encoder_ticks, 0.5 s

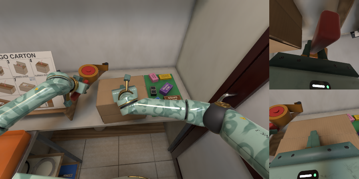R joints 61 3 -92 85 18 -76 -77, 529 110 208, 83 29 -47, 34 -94 2, 0. L joints 30 52 -39 108 50 -74 46, 530 319 198, 66 0 -75, 23 95 20, 22. Torso joints 457. Base. Head 5 49. Camera 109 6 672, 66 6 -75, 9 -100 0
2737,2087,1003,3017,2252,1178,1177,0,2387,2641,1604,3278,2621,1201,2576,22,457,0,0,2048,2104,2600

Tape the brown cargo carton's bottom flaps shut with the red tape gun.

2736,2084,1000,3006,2261,1188,1172,0,2539,2699,1569,3406,2753,1053,2332,0,456,0,0,2048,2104,2600
